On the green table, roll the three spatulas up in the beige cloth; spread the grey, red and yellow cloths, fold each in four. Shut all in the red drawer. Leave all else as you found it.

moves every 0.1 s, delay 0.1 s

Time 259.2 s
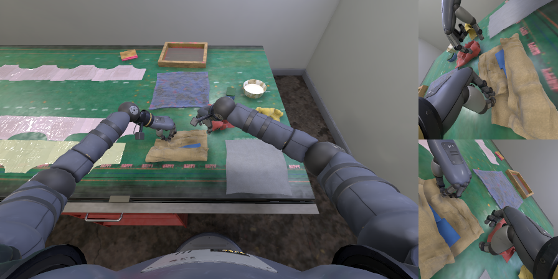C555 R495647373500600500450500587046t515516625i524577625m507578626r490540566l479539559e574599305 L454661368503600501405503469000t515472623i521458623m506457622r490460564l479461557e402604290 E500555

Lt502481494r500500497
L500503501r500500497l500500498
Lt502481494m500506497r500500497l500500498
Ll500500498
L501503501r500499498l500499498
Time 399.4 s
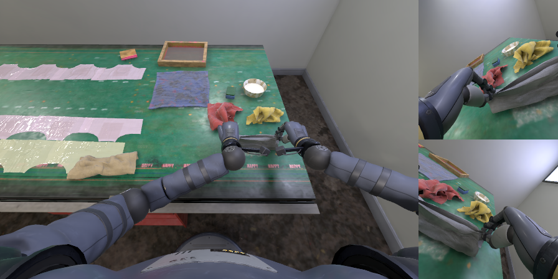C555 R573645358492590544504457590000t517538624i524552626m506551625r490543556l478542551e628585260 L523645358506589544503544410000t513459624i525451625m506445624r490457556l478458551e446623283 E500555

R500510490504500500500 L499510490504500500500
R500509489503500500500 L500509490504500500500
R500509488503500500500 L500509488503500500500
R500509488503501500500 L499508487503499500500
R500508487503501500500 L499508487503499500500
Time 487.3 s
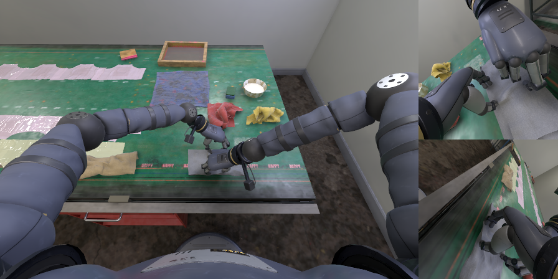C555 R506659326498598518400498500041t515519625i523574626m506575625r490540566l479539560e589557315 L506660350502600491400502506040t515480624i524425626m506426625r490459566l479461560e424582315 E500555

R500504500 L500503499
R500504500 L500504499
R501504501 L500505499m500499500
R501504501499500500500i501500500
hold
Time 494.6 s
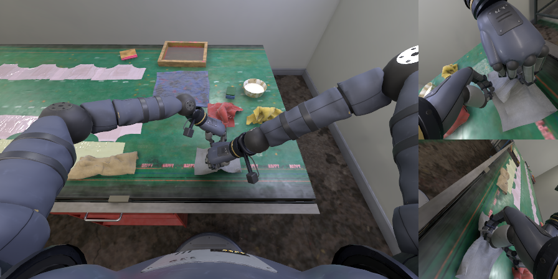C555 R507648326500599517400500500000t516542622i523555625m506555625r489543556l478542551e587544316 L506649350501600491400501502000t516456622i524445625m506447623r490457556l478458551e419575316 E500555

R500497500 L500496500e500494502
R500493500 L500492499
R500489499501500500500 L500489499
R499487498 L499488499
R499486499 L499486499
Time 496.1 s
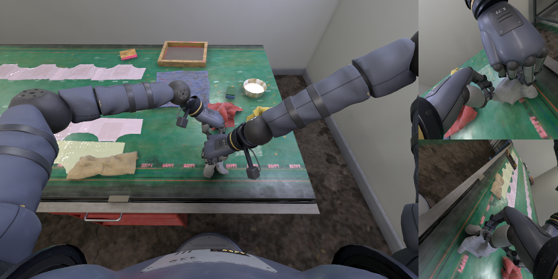C555 R503634323500598518400500500000t516542623i523555625m506555625r489543556l478542551e585531314 L502634347501600492400501502000t516456622i524445625m506447623r490457556l478458551e411566316 E500555

R490494494 L490494494e490493497
R488494494 L488494494e487494495
R487495493 L487495493
R486496493 L487496492
R486496493 L487497492
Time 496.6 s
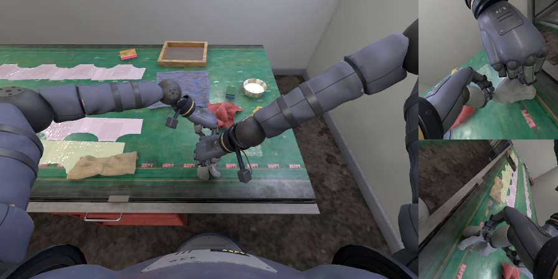C555 R497631320500598518400500500000t516542623i523555625m506555625r489543556l478542551e582530315 L496631344501600492400501502000t516456622i524445625m506447623r490457556l478458551e406563314 E500555

R489497493 L488497494
R492499495 L491498496
R496500498 L496499497
R499499500 L499500499
R500499500
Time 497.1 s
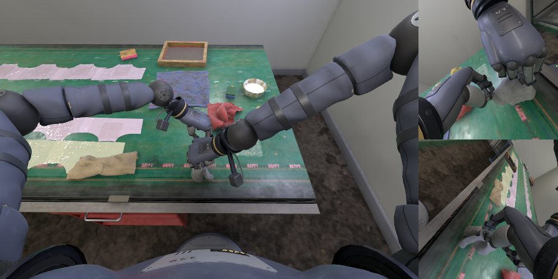C555 R493630318500598518400500500000t516542623i523555625m506555625r489543556l478542551e578531317 L492630341501600492400501502000t516456622i524445625m506447623r490457556l478458551e401562311 E500555

hold
hold
hold
hold
hold
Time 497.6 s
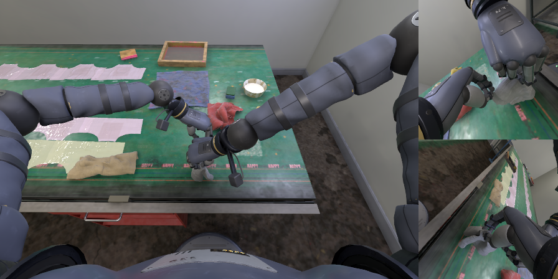C555 R492630318500598518400500500000t516542623i523555625m506555625r489543556l478542551e578531317 L491630341501600491400501502000t516456622i524445625m506447623r490457556l478458551e401562311 E500555

hold
hold
hold
hold
hold
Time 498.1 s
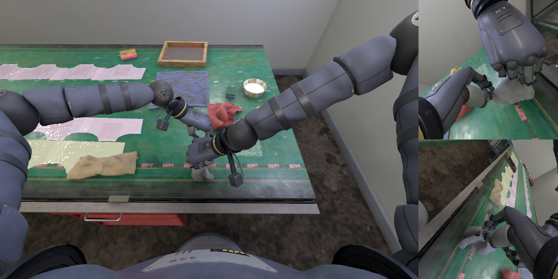C555 R492630318500598518400500500000t516542623i523555625m506555625r489543556l478542551e578531317 L491630341501600491400501502000t516456622i524445625m506447623r490457556l478458551e401562311 E500555

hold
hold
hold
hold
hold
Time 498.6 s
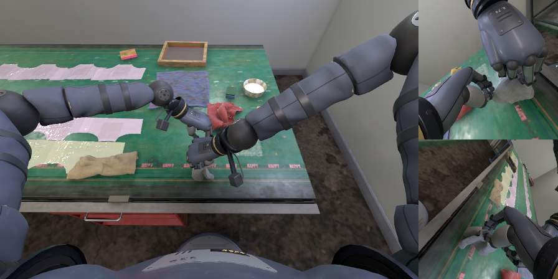C555 R492630318500598518400500500000t516542623i523555625m506555625r489543556l478542551e578531317 L492630341501600491400501502000t516456622i524445625m506447623r490457556l478458551e401562311 E500555

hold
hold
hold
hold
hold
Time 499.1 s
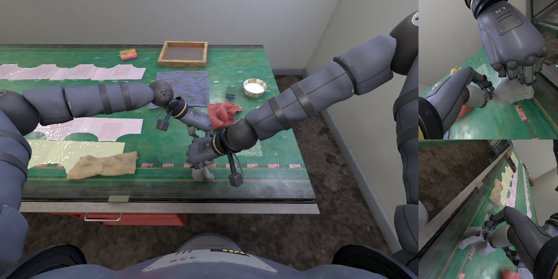C555 R492630318500598518400500500000t516542623i523555625m506555625r489543556l478542551e578531317 L492630341501600491400501502000t516456622i524445625m506447623r490457556l478458551e401562311 E500555

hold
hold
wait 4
R497501500 L497501500500500499500
R493502500 L493502500
R489503500500500499500 L489503500500500499500
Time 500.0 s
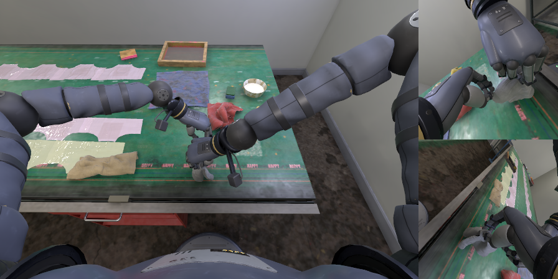C555 R491630318500598518400500500000t516542623i523555625m506555625r489543556l478542551e577532317 L490630341502600491400502502000t516456622i524445625m506447623r490457556l478458551e400563311 E500555

R487504499500500498500 L487504500500500498500
R486504499 L486504500499500498500
R486504500500501499500 L486504500500500498500
R487504500e488507504 L487504499500500498500e491501493
R487503499500500499500e490508504 L487504499500500498500
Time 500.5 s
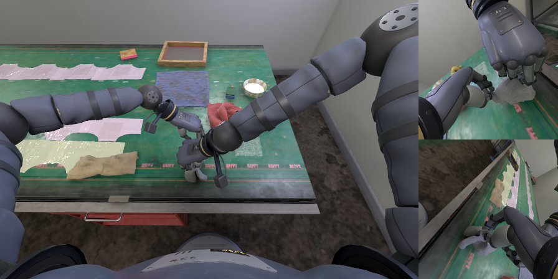C555 R484632318502598518400502501000t516542623i523555625m506555625r489543556l478542551e569534320 L483633341506599491400506502000t516456622i524445625m506447623r490457556l478458551e394565306 E500555

R487504499e488509503 L487504500500500498500
R487504500501500499500e489508503 L487505500500500498500
R487504500500500499500e489508503 L487504500500500498500
R487504500500500499500e487509502 L486504500500500498500
R487505500500500499500e489512502 L487505500
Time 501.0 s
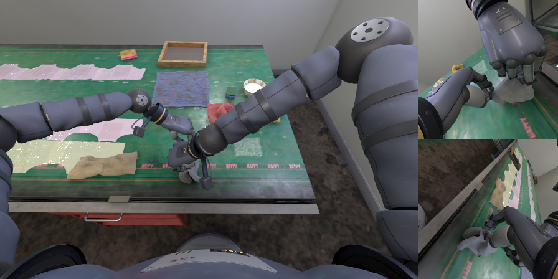C555 R477635318505598517400504501000t516542623i523555625m506555625r489543556l478542551e563538321 L476635341509599491400509502000t516456622i524445625m506447623r490457556l478458551e390567302 E500555

R487504500500500499500e491515502 L487505500500500498500
R487504500500500498500e491514502 L487504500
R487505500e491513502 L486505500500500498500
R487505499e489511501 L487505500500500498500
R487505500501500499500e489512501 L487505500500500498500
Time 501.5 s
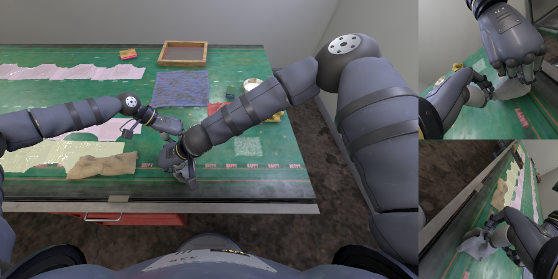C555 R470637318507598517400507501000t516542623i523555625m506555625r489543556l478542551e558544322 L469637342513599491401513502000t516456622i524445625m506447623r490457556l478458551e385569298 E500555

R488505500e491513501 L487505500500500498500
R488505500500500499500e492512501 L488505500500500498500
R488507500e490513500 L489507499500501498500
R488507500500500499500e490513500 L489508500500500498500e498505498
R489508500e491514499 L488509500499500498500e496507494
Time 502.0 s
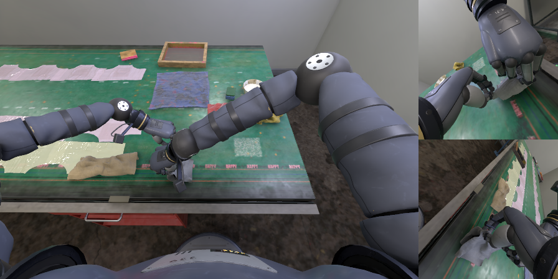C555 R463641318509598518400509501000t516542623i523555625m506555625r489543556l478542551e552551323 L462641341517598491402517503000t516456622i524445625m506447623r490457556l478458551e383571294 E500555

R489508500500500499500e492514499 L489507500500500498500
R490509499e492520498 L489509499500500498500
R490509500500500499500e496521498 L490509500500500498500
R490510500e495523497 L490510500500500498500
R490510500501500499500e495524496 L490510500500500498500
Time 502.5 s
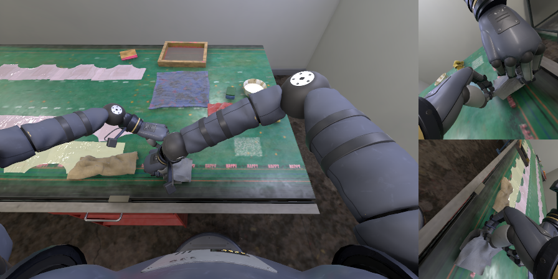C555 R457646318511598517401511501000t516542623i523555625m506555625r489543556l478542551e548560322 L456646342521597491402521502000t516456622i524445625m506447623r490457556l478458551e381574291 E500555

R490510500e494525495 L489510500500500498500
R490510500500500499500e494522495 L490510500500500498500
R490509500e493518495 L490510500500500498500
R490509500e492515495 L489509500500500498500
R489508500e491515494 L489508499500500498500
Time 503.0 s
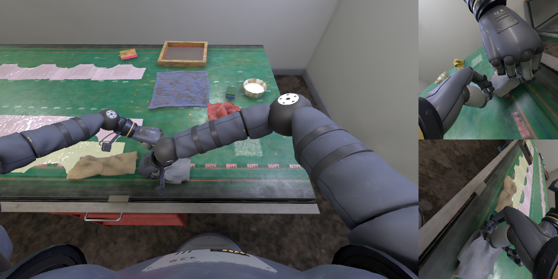C555 R451651318513598517401513501000t516542623i523555625m506555625r489543556l478542551e544572319 L451651342525596491403525502000t516456622i524445625m506447623r490457556l478458551e381578289 E500555

R489508499e491515494 L489508500500500498500
R489507499501500499500e490513494 L489508500
R489506500e490512494 L489507500500500499500
R488505500500500500500e490512493 L488505500
R488504500e490511493 L487505499500500499500
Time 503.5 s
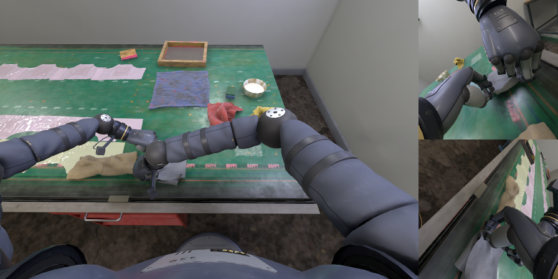C555 R445655318514597518401514501000t516542623i523555625m506555625r489543556l478542551e539580316 L444655342528596491404528502000t516456622i524445625m506447623r490457556l478458551e380580287 E500555

R487504500e489510493 L487504500
R487504500e489510493 L487504500500500499500
R489502500e491510493 L489503500
R492502499e494509494 L492502500
L496501500
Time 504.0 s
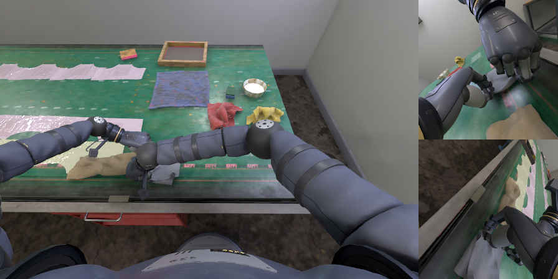C555 R439657318514597518401514501000t516542623i523555625m506555625r489543556l478542551e533586312 L438658342529595491405530502000t516456622i524445625m506447623r490457556l478458551e380581285 E500555

R499500500
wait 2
L500500500
Lm500506498
Rt500499500i500501499m500501499r500499502l501499501 Lt501493497i498504498m500501499r500501501l501501501
Rt500490501i500509500m500509500r501496504l501499503e501506497 Lt500507501i499493500m500491501r500500504l501501503
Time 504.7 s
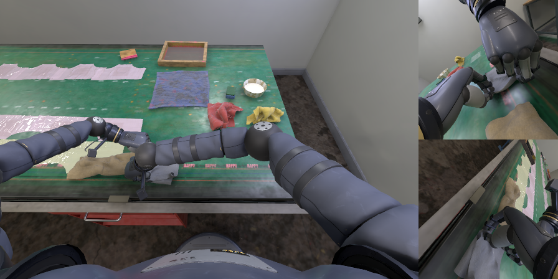C555 R438657318514597518401514501000t516541623i523555625m506555625r489543556l478542551e532587311 L437658342529595491404529502000t516456622i524445625m506447623r490457556l478458551e380581285 E500555

R499500500t500483502i501514501m500515501r501498508l501497506 L499499500t499519502i500486501m500484502r500502505l501502504
R499500499t500484502i500513501m500513501r500499505l501498506e501508496 Lt499521503i500485501m500484502r500502508l501502506
R499499499r500500503e501510495 L498499500i500491500
R499499500i500503500r500500502l500500502e501508496 Lt500506500i500497500r500501504l500501504
R499499500499500500500r500500502l500500502e500506496 L499499501t500501500m500499500
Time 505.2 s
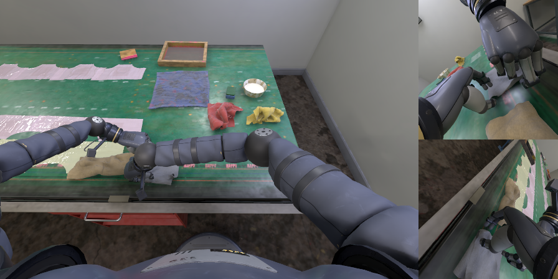C555 R437657318514597518401514501031t515524625i523570625m506570625r490540563l479539558e533591309 L436658342529595491404529502032t515476625i523430625m506430625r490460565l479461558e380581285 E500555

R499499499r500500502e500507496 L499499500
Rr500500502e500507496 L499499500
L499499500
R499499500
hold
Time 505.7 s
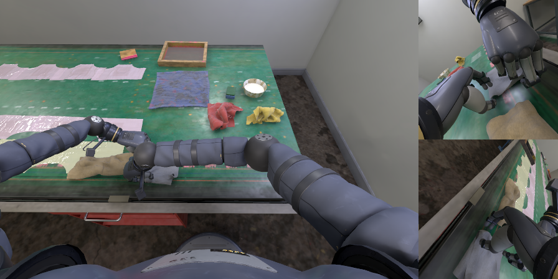C555 R437657318514598517401514501032t515523625i524570625m506570625r490540566l479539560e533594308 L436657342529595491404529502033t515477625i523430626m506429625r490460566l479461560e380581285 E500555

hold
hold
R500494499500499501500e503507497 L498493500501500502500
R500487499500499502500e505506498 L497486501501500503500
R500481499501500503500 L497480501500500504500
R501478500501500504500 L497477502500500505500
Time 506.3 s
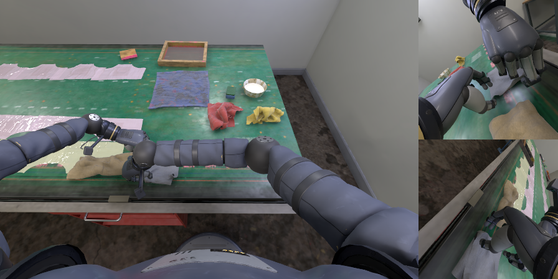C555 R437654317512598517401512500032t515523625i524570625m506570625r490540566l479539560e534595307 L435654342527596492404527502033t515477625i523430626m506429625r490460566l479461560e378578284 E500555

R505480499500501504500 L499479504500498505500
R509482500499502505500 L501482505500497504500
R515484501499503505500 L502484507500495504500
R521485501499504504500 L503484508501492504500
R526486500499505504500 L504486508501491503500
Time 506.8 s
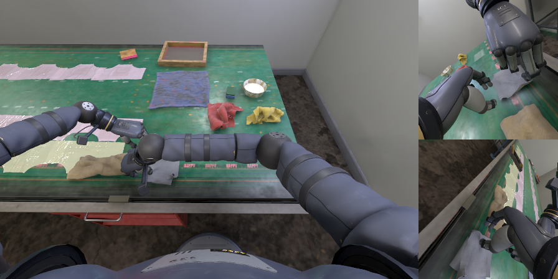C555 R440643317504598517400504503032t515523625i524570625m506570625r490540566l479539560e542594309 L434643345519598493402519498033t515477625i523430626m506429625r490460566l479461560e375572284 E500555

R529488500499505504500 L504487508501490502500
R530489501499506504500 L504489508501489502500
R529491501499506504500 L503490508501489502500
R527493501499506503500 L503492506501490501500e497490499
R525494501499506502500 L503494505501491500500e497492498
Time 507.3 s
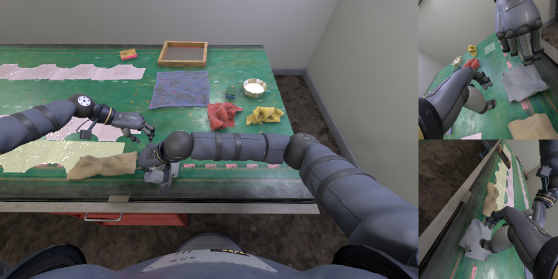C555 R455637318498599515401496513032t515523625i524570625m506570625r490540566l479539560e560596309 L436637349515599498403514479033t515477625i523430626m506429625r490460566l479461560e373568281 E500555

R524495502499507502500 L503494504501491500500
R523495504499507502500e524506491 L503495504501491500500
R523495505499507502500 L503495504501491500500
R524496506499507502500 L504496503501491501500
R524496508499507502500 L504496503501490501500
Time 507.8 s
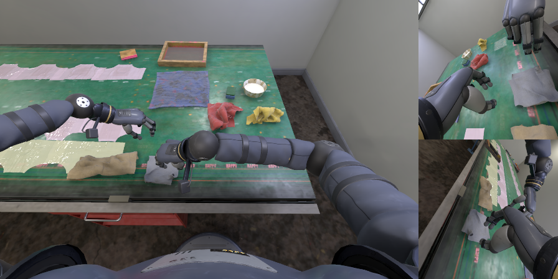C555 R469634319495599514404491526032t515523625i524570625m506570625r490540566l479539560e574599305 L438634352515599502408514462033t515477625i523430626m506429625r490460566l479461560e371565280 E500555

R524496509499507502500 L503496503501490500500
R524497510499507502500 L503496503501491500500
R524497511499508502500 L503496503501491500500
R524497511499508502500 L504497502501490500500
R524498512499508502500 L504498502502490500500
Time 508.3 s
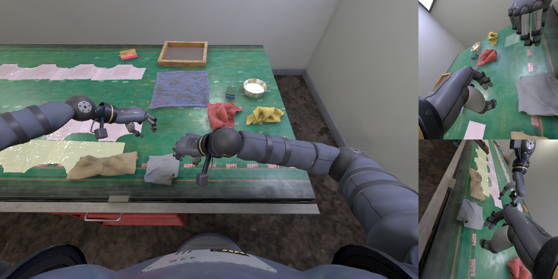C555 R482632324493599513409488540032t515523625i524570625m506570625r490540566l479539560e587598300 L439632354513599506417514446033t515477625i523430626m506429625r490460566l479461560e370562278 E500555

R524498513499509502500 L503498502502490500500
R523499514499509501500 L503499501502490500500
R519499512499507501500 L503499500501492499500
R514499509500505501500 L502500500501494499500
R508500505500503500500 L501500500
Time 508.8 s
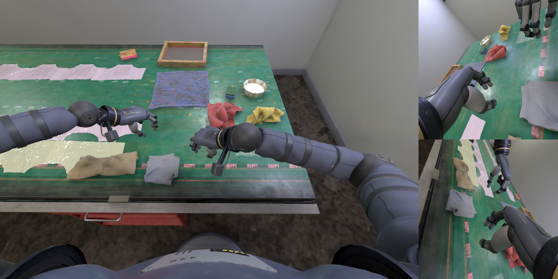C555 R495631332491599512417486555032t515523625i524570625m506570625r490540566l479539560e598597294 L441631355512599512429517432033t515477625i523430626m506429625r490460566l479461560e369560277 E500555

hold
hold
hold
R506500504500503500500t500497500i500503500m500503500 L507500503500499500500t500505500i500495500m500495500
R513500510499505500500 L515500507499498500500
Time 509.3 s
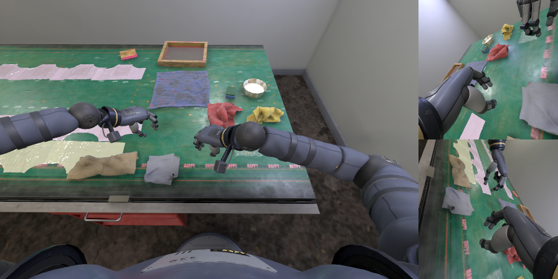C555 R497631333492599513419486556032t515523625i524570625m506570625r490540566l479539560e598597294 L442631355512598512430517431033t515477625i524430626m506429625r490460566l479461560e369560277 E500555

R519500516499507500500 L522501511498498499500e511501520
R523500521499509500500m500501500 L527501513498498499500m500499500
R524500522498510500500e511492497 L528502513499498500500
R523499522498511500500e509492498 L528503512499497500500
R522500522498511500500 L527502513498497499500
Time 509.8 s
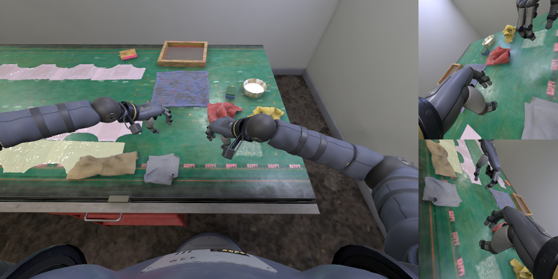C555 R508631343493599511429488569038t515520625i524573625m506573625r490540566l479539560e603594292 L455632361512599510433516428042t515481625i524425626m506424625r490460566l479461560e375561287 E500555

R521500523498510500500 L526502513498498499500
R520500524498510501500 L526503512498498500500
R519500524498511501500 L527504512498497500500
R518501524498511501500 L526504512499497500500
R517502525499511501500 L525504512499498500500
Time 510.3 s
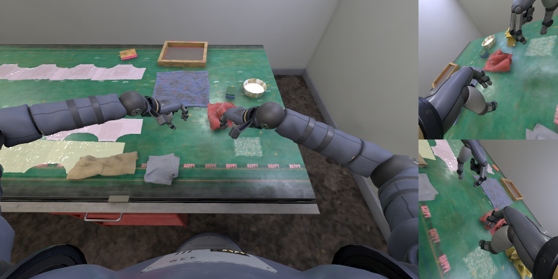C555 R520631356494600508445490583038t515520625i524573625m506573625r490540566l479539560e606592291 L470634368513599506437513424042t515482625i524425626m506424625r490460566l479461560e386566299 E500555

R516504525499511501500 L525504511498498499500
R516506526498511502500 L525505511498497500500
R515508527498511502500 L524506511498497500500e524504516
R515510527498511502500 L524506511498498500500e524502515
R514511527498511503500 L524506511498498500500
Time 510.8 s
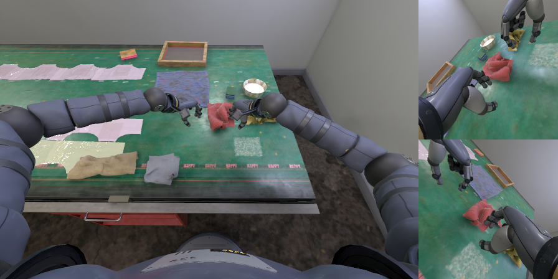C555 R528634370492600505464492593038t515520625i524573625m506573625r490540566l479539560e604593293 L484637374513599503441510420042t515482625i524425626m506424625r490460566l479461560e398570308 E500555

R513511526499511503500 L523507510497498500500
R510510522499509502500 L518505508498498500500
R507507517499507501500 L513504506
R503503509500504501500 L507502503500499500500
hold
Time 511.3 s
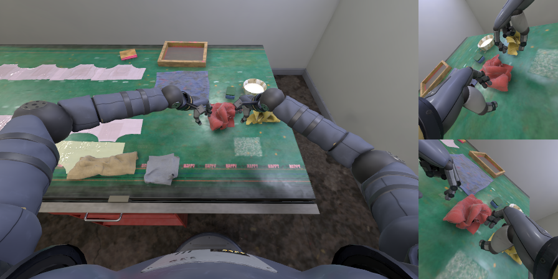C555 R534640382489599504480494598038t515520625i524573625m506573625r490540566l479539560e599594295 L494640379513599500443507418042t515482625i524425626m506424625r490460566l479461560e410572314 E500555

L499499500500500500500
hold
hold
R498501499505500500500t500497500i500503500m500504500 L497498499500501500500
R496502498510500500500t500492500i500509500m500509500 L495496498
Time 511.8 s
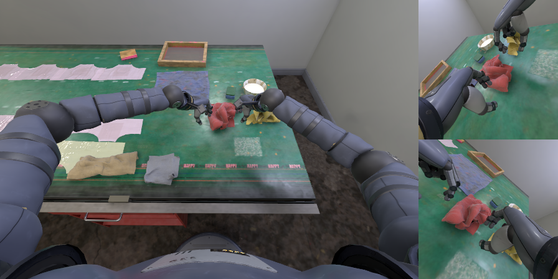C555 R534640382488599507481490598039t515520625i524574625m506574625r490540566l479539560e599595295 L493639379513599499443507418042t515482625i524425626m506424625r490460566l479461560e410572314 E500555

R494503497514500500500i500508500e505511488 L492494496501502500500
R493504497517500500500 L489493495501503500500
R493505497517499501500 L487493494501503500500
R493506498516499501500 L488494494502503499500
R494508499515499501500 L488495493502504499500
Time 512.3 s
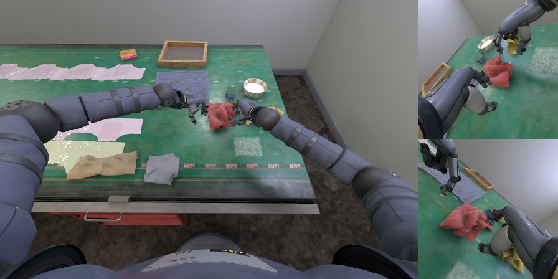C555 R531641382488594533480465592054t515512625i524582625m506582625r490540566l479539560e600601288 L488636377513599501439509421042t515482625i524425626m506424625r490460566l479461560e405570312 E500555

R494508499513499501500 L487495493502504500500e486494493
R495509499511500500500 L486495493503504500500e485493492
R496509500510500500500 L486497492503504499500e484496490
R498510500508499500500 L485498491503504499500e483496489
R498510500505499500500 L485498491503504499500
